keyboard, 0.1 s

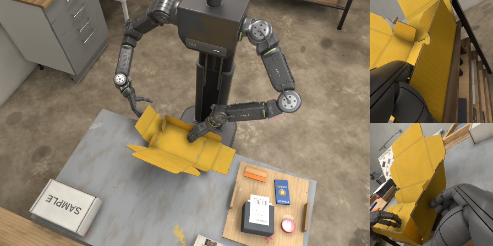R -198 1153 802, 94 27 -21, -25 14 -96, 66, tips 13 0 105, 17 78 105, 4 79 105, -11 79 102, -23 80 90. L 52 1236 692, -2 100 2, 96 2 26, 81, tips 14 7 104, 18 -89 104, 3 -90 105, -10 -90 102, -23 -87 86. Base. Camera 2109, -1 85 53, 100 1 0

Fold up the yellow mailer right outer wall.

R> a1 f3 s15 L> thumb 0 1 -1
